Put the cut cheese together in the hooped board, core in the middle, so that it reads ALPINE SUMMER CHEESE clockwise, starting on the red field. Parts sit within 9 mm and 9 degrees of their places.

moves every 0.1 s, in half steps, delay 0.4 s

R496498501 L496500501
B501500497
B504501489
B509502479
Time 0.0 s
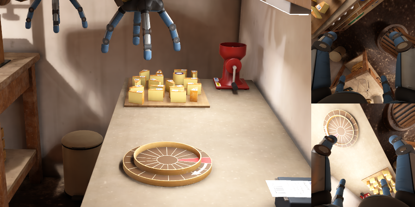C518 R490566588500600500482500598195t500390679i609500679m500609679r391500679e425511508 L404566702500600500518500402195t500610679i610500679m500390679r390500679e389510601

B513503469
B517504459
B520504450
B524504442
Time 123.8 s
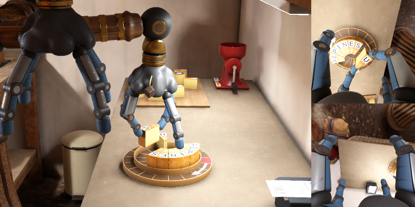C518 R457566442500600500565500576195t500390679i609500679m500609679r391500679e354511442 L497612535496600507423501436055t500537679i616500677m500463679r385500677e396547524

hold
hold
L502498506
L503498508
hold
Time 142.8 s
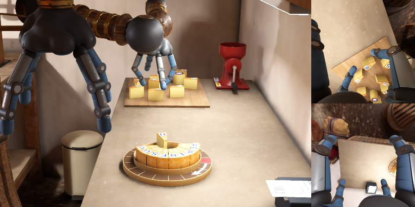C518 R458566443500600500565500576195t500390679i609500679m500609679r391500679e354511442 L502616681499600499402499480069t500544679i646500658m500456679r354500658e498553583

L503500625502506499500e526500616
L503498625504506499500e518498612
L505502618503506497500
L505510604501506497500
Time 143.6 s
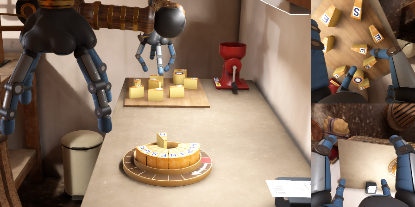C518 R458565443500600500565500576195t500390679i609500679m500609679r391500679e354511442 L504617737499600499401499489069t500544679i646500658m500456679r354500658e512552638

hold
hold
hold
hold
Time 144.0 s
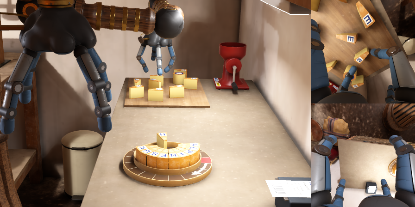C518 R458565443500600500565500576195t500390679i609500679m500609679r391500679e354511442 L504622746499600499400499491069t500544679i646500658m500456679r354500658e511555643

hold
L499496496
L498496494
L497498497
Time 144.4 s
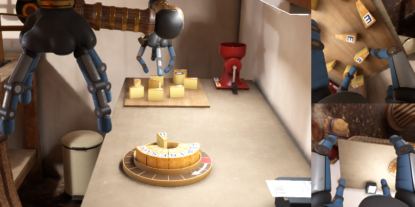C518 R458565443500600500565500576195t500390679i609500679m500609679r391500679e354511442 L504622746500600500400500491069t500544679i646500658m500456679r354500658e511555643

hold
hold
L498510501e500498500
L500522500
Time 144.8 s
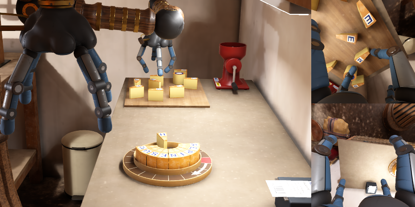C518 R458565443500600500565500576195t500390679i609500679m500609679r391500679e354511442 L504622745500600500400500491069t500544679i646500658m500456679r354500658e511555642

L500526500
L497524499
L497516499
L497508499
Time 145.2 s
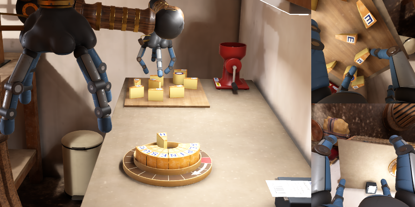C518 R458565443500600500565500576195t500390679i609500679m500609679r391500679e354511442 L505624746500600500400500491069t500544679i646500658m500456679r354500658e511556643

hold
hold
L498498501
hold
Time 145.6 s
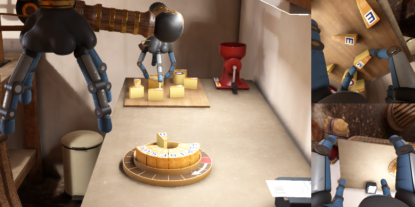C518 R458565443500600500565500576195t500390679i609500679m500609679r391500679e354511442 L505629745500600500400500491069t500544679i646500658m500456679r354500658e511558642

Lt500497500m500503500
Lt500495500m500506500
L496498499t500495500
Lt500495500m500506500
Lt500495500m500506500
Lt500498499m500503499
Lt500496498i498500501m500507497r503500502
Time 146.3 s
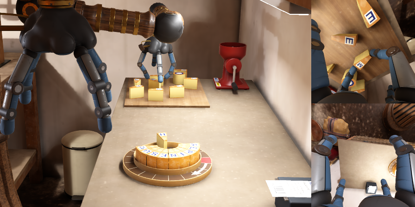C518 R458565443500600500565500576195t500390679i609500679m500609679r391500679e354511442 L505629745500600500400500491060t500540679i646500658m500460679r354500658e511558642

Lt500493496i494500505m500512494r507500506
L498496501t500491497i492500506m500512495r508500506
L498480501i492500506m500512495r508500506
L497462499t500491497i492500506r508500506
L496436499i492500505r508500505e504464499
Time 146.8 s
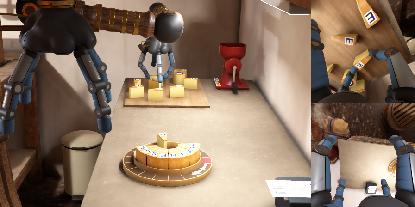C518 R458565443500600500565500576195t500390679i609500679m500609679r391500679e354511442 L505629745500600500400500491056t500538679i644500659m500462679r356500659e511558642

L496420499i492500505r508500505e504456499
L497424491500496500500i492500505r508500505e503462491
L498442473500488500500i492500505r508500505e503472476
L495466439500474500500i492500505r509500505e501488441
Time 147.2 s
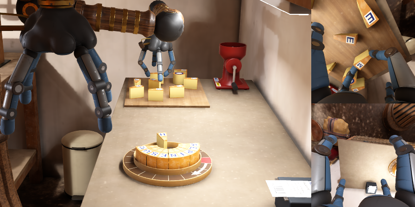C518 R458565443500600500565500576195t500390679i609500679m500609679r391500679e354511442 L505624745500600500400500491055t500538679i634500666m500463679r366500667e511554642

L493488408500460500500i491500504r508500504e498500406
L492498385500450500500e492506385
L492498374498446501500i495500502r504500502e484508375
L492498372498444501500e475508373
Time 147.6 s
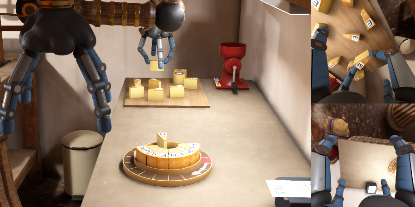C518 R458565443500600500565500576195t500390679i609500679m500609679r391500679e354511442 L505609741500600500401500484055t500538679i625500673m500463679r376500673e512548636

L489500371498444501500e466508370
L489498371498444501500e456504367
L491498370498444501500e446506368
L492498372498444501500e437506371
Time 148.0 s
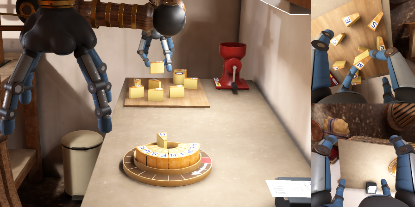C518 R458566443500600500565500576195t500390679i609500679m500609679r391500679e354511441 L504609715501600501415501448055t500538679i617500676m500463679r383500676e509549609

L492498372496444501500
L491498370496444501500
L491498370498444501500
L492500372498444501500e395510385
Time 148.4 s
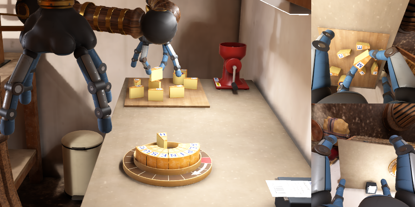C518 R458565443500600500565500576195t500390679i609500679m500609679r391500679e354511442 L502608687501600501445501417055t500538679i616500677m500463679r384500677e497550581

L492500372498444501500e388502396
L492500372498444501500e380486403
L492498374498444501500e377462414
L493498376498446501500e377472427
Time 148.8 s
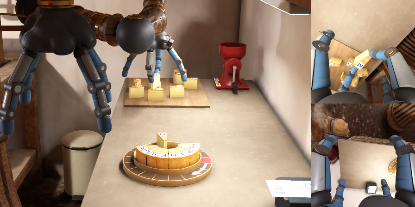C518 R458565443500600500565500576195t500390679i609500679m500609679r391500679e354511442 L501608654501600501491501400055t500538679i616500677m500463679r384500677e477552555

L493498378498446501500e379496441
L494498380498446501500e386504453
L495498382497448499500e389504463
L493500382497448499500e394510472
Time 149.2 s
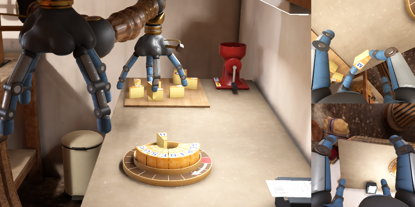C518 R458566442500600500565500576195t500390679i609500679m500609679r391500679e354511442 L499608629500600500529500404055t500538679i616500677m500463679r384500677e450548535

L494498380497446499500e398504477
L495500382498446501500e411506485
L495498382498446501500e421502490
L495500382497446499500e427502495
